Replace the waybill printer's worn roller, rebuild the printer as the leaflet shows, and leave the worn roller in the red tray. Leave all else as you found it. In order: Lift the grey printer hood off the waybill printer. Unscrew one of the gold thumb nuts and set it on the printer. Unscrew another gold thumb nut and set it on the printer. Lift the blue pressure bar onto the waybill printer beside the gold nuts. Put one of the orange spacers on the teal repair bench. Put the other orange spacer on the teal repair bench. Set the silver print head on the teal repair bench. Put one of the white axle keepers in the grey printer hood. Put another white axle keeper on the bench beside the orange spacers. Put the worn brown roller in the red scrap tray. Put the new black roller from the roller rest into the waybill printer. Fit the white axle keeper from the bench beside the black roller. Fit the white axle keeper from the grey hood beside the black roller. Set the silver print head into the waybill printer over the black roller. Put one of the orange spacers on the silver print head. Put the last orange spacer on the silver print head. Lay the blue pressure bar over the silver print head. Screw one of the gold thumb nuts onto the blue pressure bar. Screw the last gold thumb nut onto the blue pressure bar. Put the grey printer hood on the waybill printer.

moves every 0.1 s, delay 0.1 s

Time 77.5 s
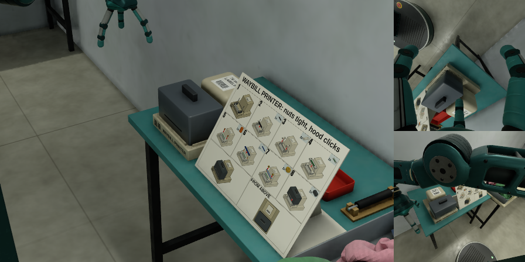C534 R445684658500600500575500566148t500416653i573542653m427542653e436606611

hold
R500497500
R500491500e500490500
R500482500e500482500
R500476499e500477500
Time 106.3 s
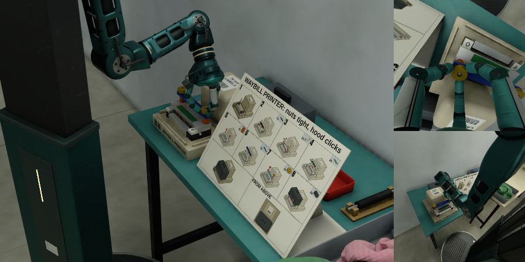C534 R507718604500600500459500591028t500479652i519511653m479512652e448666581

R500500500t500523487i470482478m530483480
Rt500518490i476486484m522487486
R500499500500495500500t500515492i479488487m519489489
R500499500500476500500t500512494i483490490m515491492
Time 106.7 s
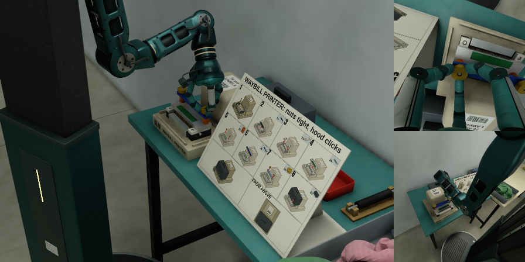C534 R507718604500600500474500597022t500481651i517510651m483510650e449665582

R500499500500457500500t500510495i485491492m512493494
R500499500500449500500t500509496i487492493m510494495
R500499500501448500500i487492493
R500499500501449500500t500510496i486491493m511494495
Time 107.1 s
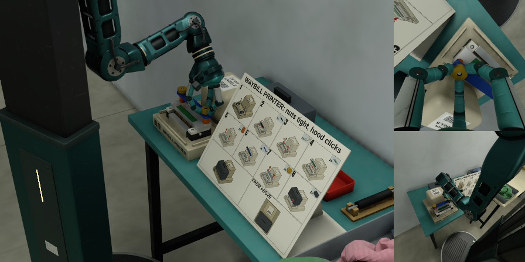C534 R507718604499600500435500576023t500480651i517510652m483510651e442666577

R500500499501449499500t500507497i490494495m508495496
R500500499501450499500t500502499i497498499m503499499
R501499500500456499500t500499500i501500500m499500500
R501500500500489499500t500499500i501501500
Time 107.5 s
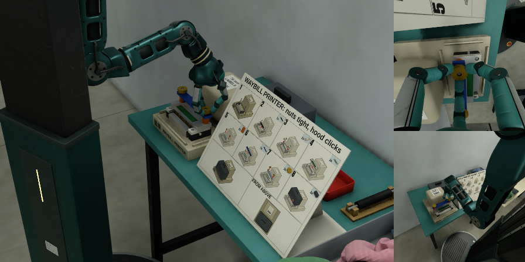C534 R507718604499600500400499499024t500480651i518510652m482510651e433665572

R500500500500526500500t500498500m499501500
R500500500500544500500
R501500500500550500500
R501500500500552500500m501500500
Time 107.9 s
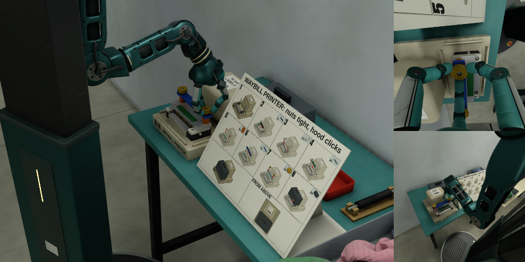C534 R507717604499600500400499509028t500477652i519511652m481511651e434666572

R500500500499553500500t500499501i501500500m498501501
R500500501499553501500t500503501m498501501
R500500501499551501500m498501501
R500500500499520501500t500505500
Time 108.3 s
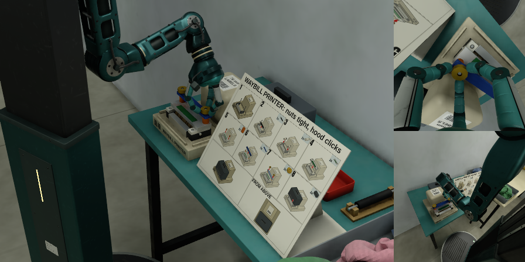C534 R507717604500600501437500577030t500477652i520511652m480511652e444666579

R500500500500478501500t500503498i495497498m504498498
R499500500500455501500t500506497i489494496m509495496
R498500500500449500500t500506496i489494495m510494496
R499500500500448500500t500507497i490494496m508495497
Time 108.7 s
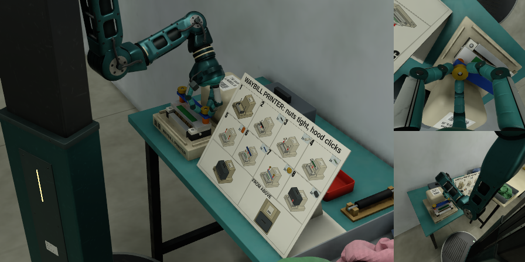C534 R507718604499600500442499581028t500479652i520511652m481511651e443666578

R500500500500448500500t500507497
R500500500501449500500t500503499i496498499m503498499
R499500499501451499500t500499500i500500499m499500500
R500499499501474499500t500498500i501500500m499501500
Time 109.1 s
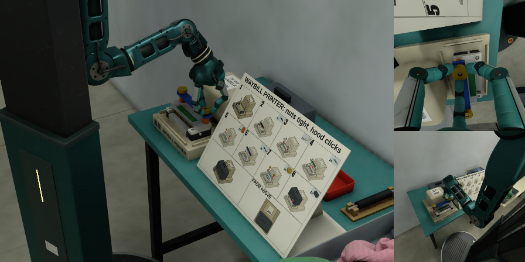C534 R507718604498600499400498507024t500480652i518511652m483510651e434665572

R500500499500513499500t500498500i501501500m498501500
R500501500500539500500
R500500500500549500500
R501500500500552500500m501500500
